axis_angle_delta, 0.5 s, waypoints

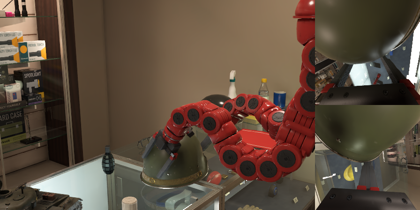R 632 -35 1035, 56 23 -79, 82 -24 51, 0. L 639 237 1072, 56 4 -83, -82 12 -55, 80. Camera -171 1182 1577, 62 -75 -23, -77 -63 -2

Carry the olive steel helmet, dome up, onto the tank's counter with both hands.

right position: 0.3 10.4 -2.5; rotation: 0.69 -0.27 0.67 1.7; gripper: 0.0
left position: 0.4 9.0 -2.6; rotation: -0.91 -0.40 0.10 1.1
